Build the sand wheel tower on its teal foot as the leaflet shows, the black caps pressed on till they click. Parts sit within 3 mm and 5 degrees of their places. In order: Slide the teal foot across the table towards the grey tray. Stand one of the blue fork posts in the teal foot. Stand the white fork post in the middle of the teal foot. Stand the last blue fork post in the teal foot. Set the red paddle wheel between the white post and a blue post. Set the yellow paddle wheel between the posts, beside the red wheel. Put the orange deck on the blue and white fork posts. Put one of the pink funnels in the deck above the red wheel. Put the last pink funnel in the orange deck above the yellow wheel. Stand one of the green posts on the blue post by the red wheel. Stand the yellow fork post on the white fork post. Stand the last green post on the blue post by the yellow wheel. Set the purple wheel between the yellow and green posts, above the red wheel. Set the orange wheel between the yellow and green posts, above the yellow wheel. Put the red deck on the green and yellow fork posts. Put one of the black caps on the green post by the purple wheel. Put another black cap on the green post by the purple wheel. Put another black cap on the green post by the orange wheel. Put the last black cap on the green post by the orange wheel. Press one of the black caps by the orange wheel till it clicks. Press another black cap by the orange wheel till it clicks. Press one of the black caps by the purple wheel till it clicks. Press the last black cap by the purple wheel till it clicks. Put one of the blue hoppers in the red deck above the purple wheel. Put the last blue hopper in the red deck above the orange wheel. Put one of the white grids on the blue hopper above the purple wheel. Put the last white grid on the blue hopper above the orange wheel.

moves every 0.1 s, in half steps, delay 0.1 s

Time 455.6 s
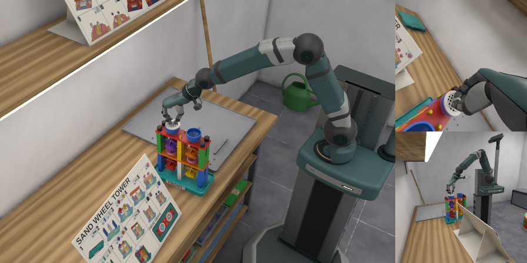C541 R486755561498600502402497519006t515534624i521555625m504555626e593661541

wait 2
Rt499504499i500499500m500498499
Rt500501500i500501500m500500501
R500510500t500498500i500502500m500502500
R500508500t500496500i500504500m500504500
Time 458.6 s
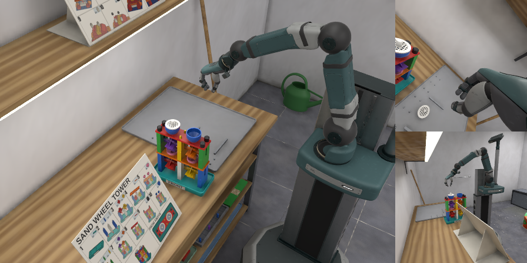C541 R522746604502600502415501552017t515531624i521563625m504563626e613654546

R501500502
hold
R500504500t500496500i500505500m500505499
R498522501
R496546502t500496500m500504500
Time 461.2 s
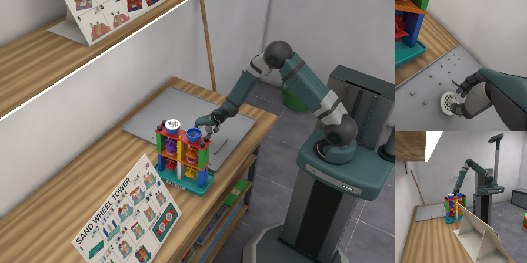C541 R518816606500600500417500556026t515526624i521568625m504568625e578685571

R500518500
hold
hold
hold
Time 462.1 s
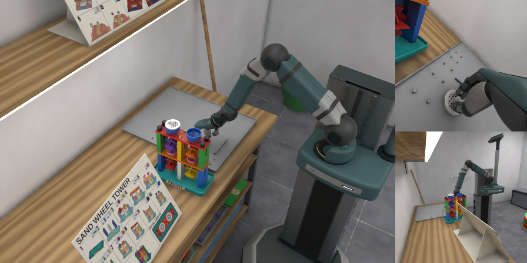C541 R518820606500600500417500556016t515532624i521563625m504562626e576688572

Rt500504500i500495500m500494500
Rt500504500i500495500m500494500
Rt500504500i500495500m500494500
Rt500501500i500498500m500498499
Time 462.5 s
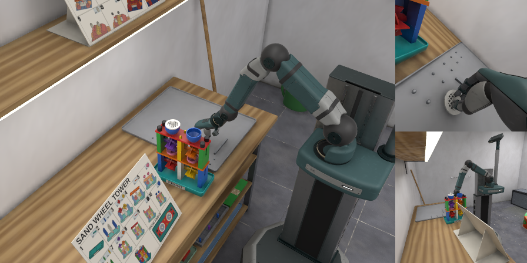C541 R518820606500600500417500556008t515534625i521558626m504556626e576688572

Rt500505498i500498499
Rt501509497i500496498m501498498
hold
R500488500t500507498m500496499
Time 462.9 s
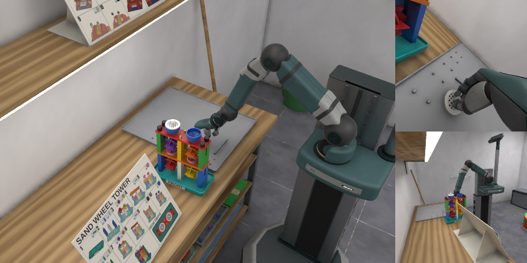C541 R518820606500600500417500556007t516535624i521557625m504556626e576688572

R500466500t500506499i499497499
R502442499
R502426499
R500410500m501497498
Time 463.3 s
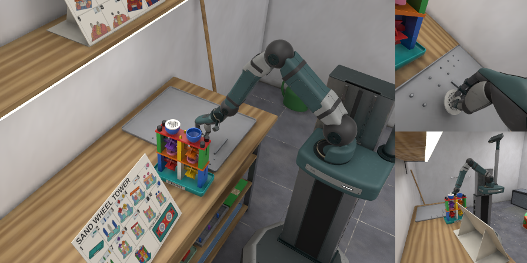C541 R518809606500600500417500556006t516535625i521557625m504555626e581681569

R500396500
R500388500
R500386500t499507498
R500390496t499508497i500496499
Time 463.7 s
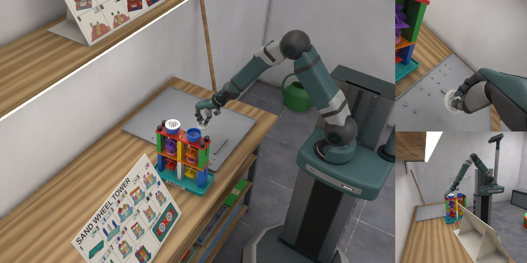C541 R518789606500600500417500556007t516535625i521558625m504555626e589670563

R498396490500498500500
R492410471500494500500i500495498
R483428446499488498500
R478442424499482498500
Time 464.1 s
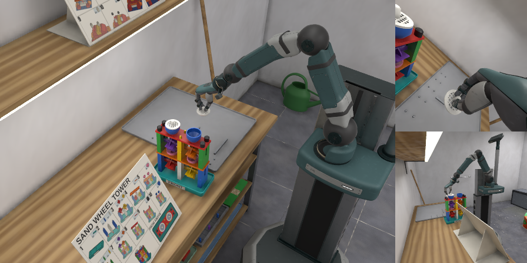C541 R516767600500600500415500552006t516536624i521557625m504556626e601659552

R476448408502478499500
R478452398500478500500
R483452394500478500500
R486452393500476500500
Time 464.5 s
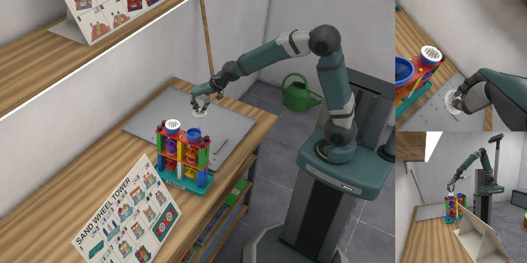C541 R512756581500600501408500538006t516536624i521557625m504556626e608655543

R490450391500476500500
R493450394500476500500
R498452399500478500500
R501458410499480498500
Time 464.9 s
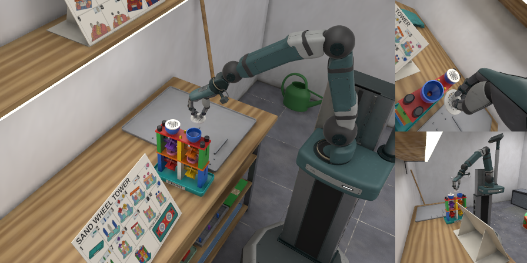C541 R511747562500600502403500524006t516536624i521557625m504556626e614653538

R503468431499484498500
R501482456
R499494478498496501500
hold
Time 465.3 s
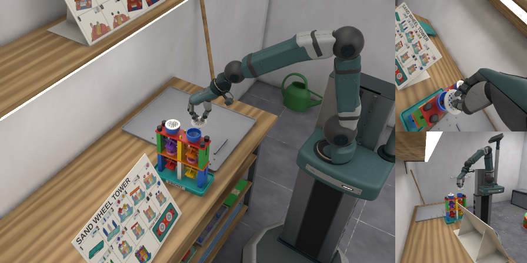C541 R512741550500600502401500514006t516536624i521557625m504556626e619651535

hold
hold
R490508498
R481518497
